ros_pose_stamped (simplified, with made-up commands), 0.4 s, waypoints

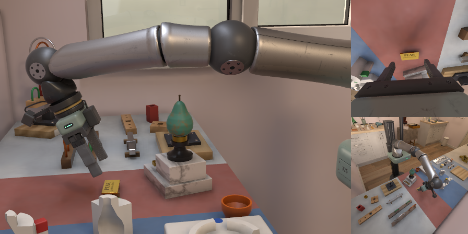R 673 -80 850, -40 5 -91, -11 -99 0, 80. Base. Camera 633 744 1170, -15 -95 -27, -99 15 -1
pose: {position: {x: 0.6729, y: -0.0803, z: 0.8504}, orientation: {x: -0.977, y: 0.055, z: 0.207, w: 0.012}}
gripper: {position: 0.0798}
base: {forward: 0.0000, left: 0.0000, turn_left: 0.000}

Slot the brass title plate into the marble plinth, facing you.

pose: {position: {x: 0.6600, y: -0.0796, z: 0.8054}, orientation: {x: -0.976, y: 0.055, z: 0.211, w: 0.013}}
base: {forward: 0.0000, left: -0.0001, turn_left: 0.000}
